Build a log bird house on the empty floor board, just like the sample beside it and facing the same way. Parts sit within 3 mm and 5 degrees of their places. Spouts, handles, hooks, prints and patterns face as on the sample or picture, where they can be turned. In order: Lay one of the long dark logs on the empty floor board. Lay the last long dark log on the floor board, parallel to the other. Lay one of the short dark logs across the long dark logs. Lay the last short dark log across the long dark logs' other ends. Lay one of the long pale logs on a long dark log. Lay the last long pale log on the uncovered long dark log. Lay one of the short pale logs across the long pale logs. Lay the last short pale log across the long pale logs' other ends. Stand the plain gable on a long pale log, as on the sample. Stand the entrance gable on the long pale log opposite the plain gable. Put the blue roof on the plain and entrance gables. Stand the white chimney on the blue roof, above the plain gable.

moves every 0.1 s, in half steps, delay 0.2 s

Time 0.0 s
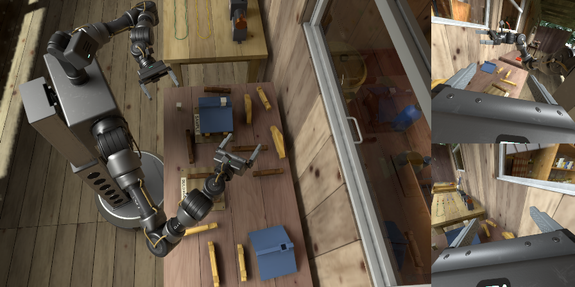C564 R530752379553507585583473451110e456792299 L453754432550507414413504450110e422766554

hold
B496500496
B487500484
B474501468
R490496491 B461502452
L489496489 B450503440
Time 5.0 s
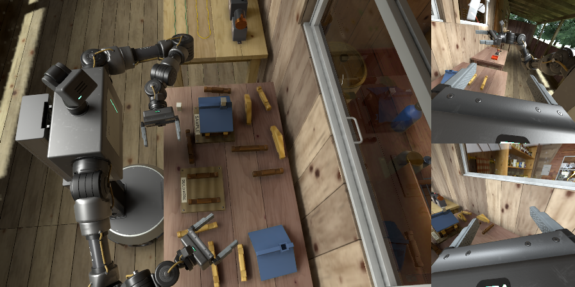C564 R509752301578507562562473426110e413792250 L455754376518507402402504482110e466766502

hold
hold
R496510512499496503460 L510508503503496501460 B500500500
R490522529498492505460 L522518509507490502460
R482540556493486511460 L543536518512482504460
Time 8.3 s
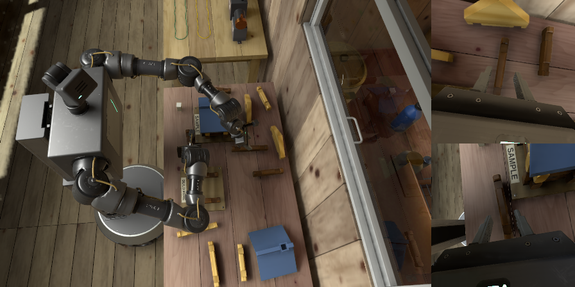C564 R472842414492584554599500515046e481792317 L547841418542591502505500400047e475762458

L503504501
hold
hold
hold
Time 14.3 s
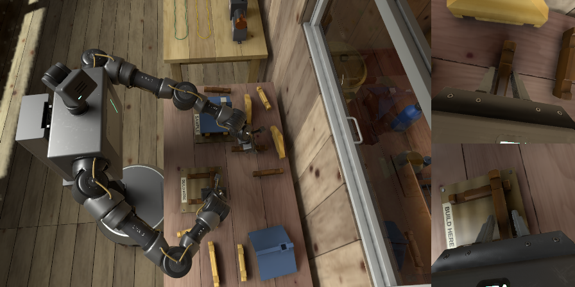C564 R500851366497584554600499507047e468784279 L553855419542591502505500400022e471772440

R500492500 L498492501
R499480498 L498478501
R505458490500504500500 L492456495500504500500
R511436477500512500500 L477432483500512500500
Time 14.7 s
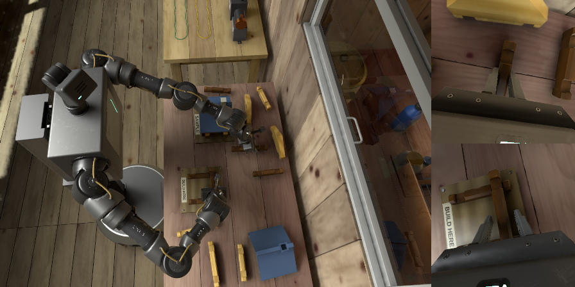C564 R501849366497584554600499506047e468783279 L553853419542591502505500400022e472770443

R519430465500520500500 L462422467500524500500
R525442459501528502500 L447432456500532500500
R532458454503534501500 L437450447500538500500
R535468451503538501500 L435464445498540501500
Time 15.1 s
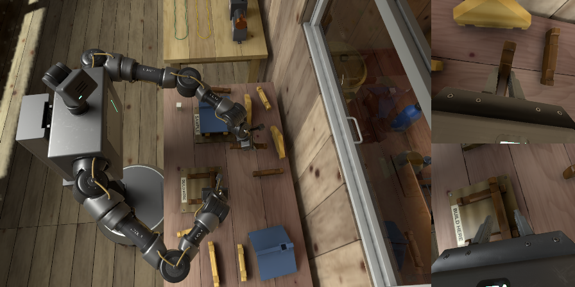C564 R504837360504584554600500494047e466776273 L546839413543590497491501400022e475761457

R534474453502536499500 L437476447499540503500
R534476453502536499500 L437480447501538502500
R534480453502536499500 L435482445501538502500
R534480453502536499500 L435486445500538500500
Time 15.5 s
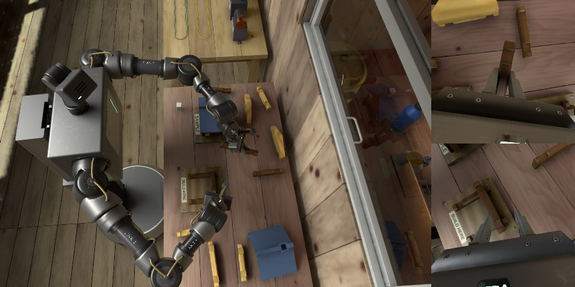C564 R511831350518583553595500468047e460773266 L534833402540591485464500407022e476757464

R531482456500534500500 L435490447500538500500
R528484460500532500500 L435492447501540502500
R522486468502524499500 L435494447499540503500
R514492480502516499500 L435496447498538501500
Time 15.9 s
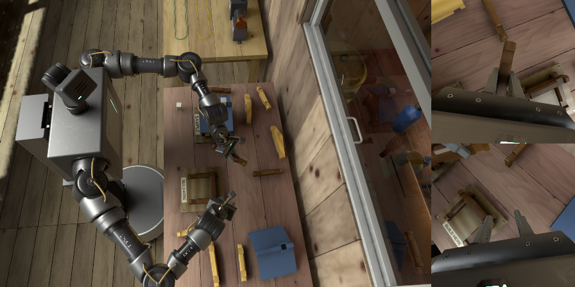C564 R518827341530583548584500446047e457771262 L520831391534591475440501420022e476755464

R508496488499508498500 L435498447500538500500
R503498497 L435500447500538500500
L436502449500538500500
L434506450500538500500
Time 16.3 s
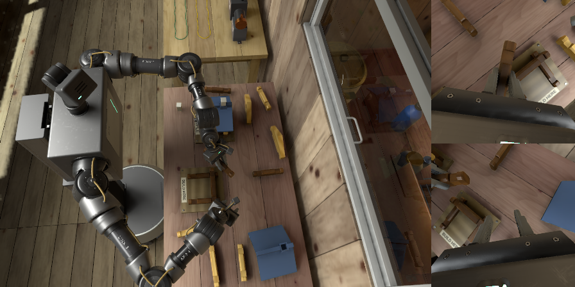C564 R520826338534582546580500440047e455770261 L509830382527591468423501437022e476755462

L434508450501538502500
L434512450501538502500
L434516448500538500500
L432522449500540500500
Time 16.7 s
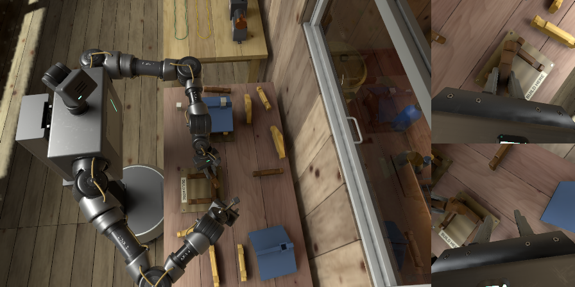C564 R520826338534582545580500440047e455770261 L495831371517591462409500460022e476756456

L438530455500536500500
L447540460498530501500
L462544472498522501500
L482536485500512500500
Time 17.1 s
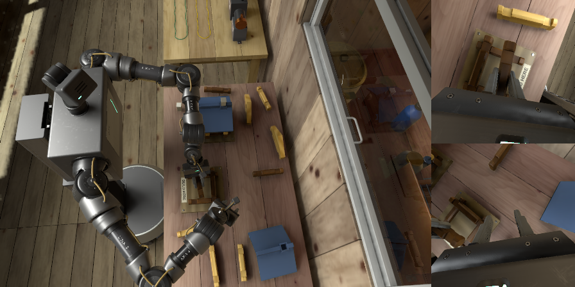C564 R520826338534582546580500440047e455770261 L482837361507591459401501485022e474760449

L495524498
hold
hold
L500498500
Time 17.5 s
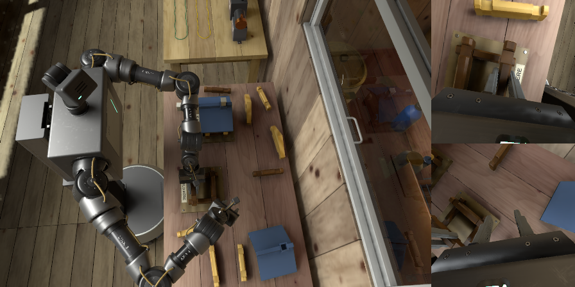C564 R520826338534582546580500440047e455770261 L478844358503591458400500493022e473764447

hold
L500500500
L501512502
L501522502501500502500
L498528501
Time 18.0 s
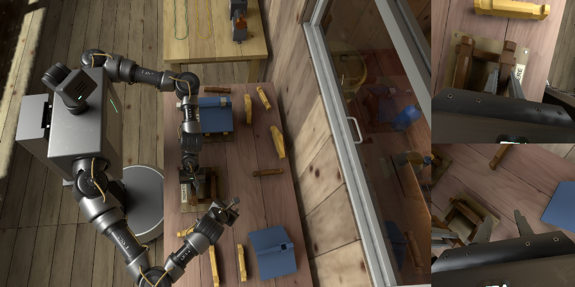C564 R520826338534582546580500440047e455770261 L479844358504591458400501493022e473764446

L498526501
L500522500
R500498500500502500500 L500516500
L498510501
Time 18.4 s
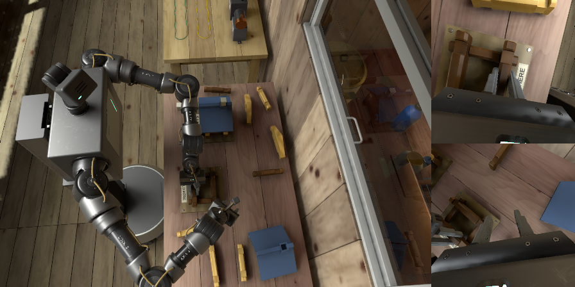C564 R520826338534582546580500440047e455770261 L479850358503591459400500493022e473768446

L500506500
L501502502
hold
hold
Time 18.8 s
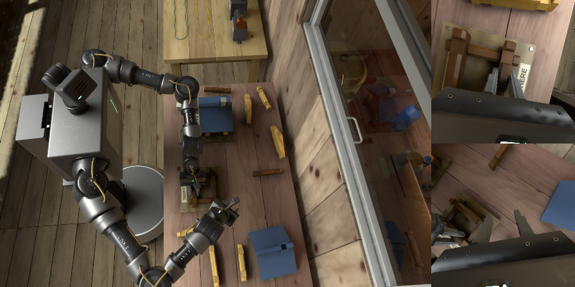C564 R520826338535582545579500439047e455770261 L479851358503591458400500493022e472769446

L500500500
hold
L500500500500500500525
hold
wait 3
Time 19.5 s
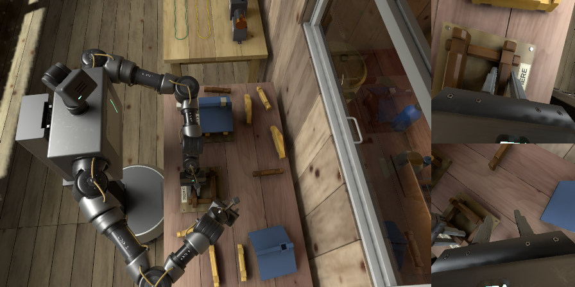C564 R520826338535582545579500439047e455770261 L479851358503591458400500493047e472769446

hold
R503502507500502500500 L499492503
R511504517500506500500 L501476504
R526508535500516500500 L504450509
R542512555500526500500e550514548 L508422516e511438517
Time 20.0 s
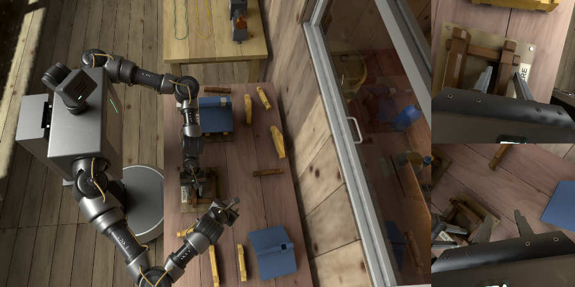C564 R520826339535582545579500438047e457771262 L479850359503591458400500493047e473768446

R554516570500532500500 L511402528500498500500
R561516578500536500500 L510398539500496500500
R561518582502538499500 L509398552500494500500
R561518582501540497500 L507402564500492500500
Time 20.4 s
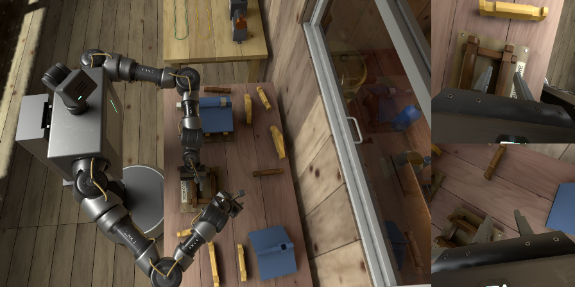C564 R529829350542582538566500425047e468775275 L480834363504591458400500491047e475754452

R561518578499538498500 L505412575500490500500
R561518578499538498500 L501420583500490500500
R561522578499538498500 L500430592501488502500
R562522579499538498500 L497440599501488502500
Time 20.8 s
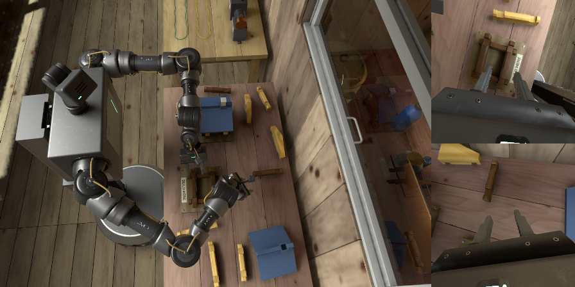C564 R544833368552582524541501409047e480779296 L482813378507591459401501485047e475742468

R560524574499536498500 L492452605501486502500
R556528564499530498500 L489460609500486500500
R544528543499522498500 L486468612500486500500
R532522522 L484474613501486502500
